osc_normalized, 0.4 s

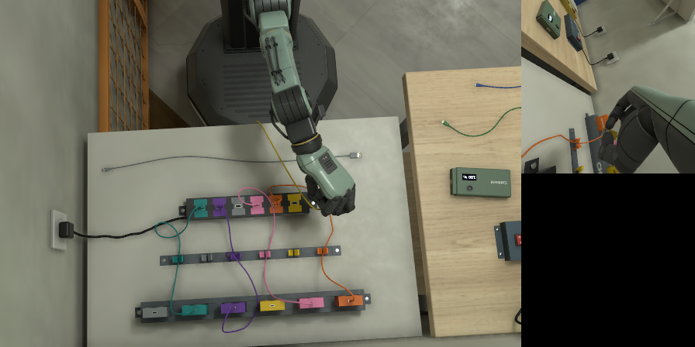R 651 106 993, 57 -12 -81, 62 72 33, 1, tips 22 41 130, 25 67 132, 8 54 76, -14 52 68. Base. Camera 818 -55 2269, -20 1 -98, 5 100 0

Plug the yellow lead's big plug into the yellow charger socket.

[0.165, 0.239, -0.002, 0.389, 0.147, -0.481, 1.00, 0.000, 0.000, 0.000, 0.000, 0.000, 0.000, 0.000, 0.000, 0.000, 0.000, 0.000, 0.000, 0.000, 0.000, 0.000]
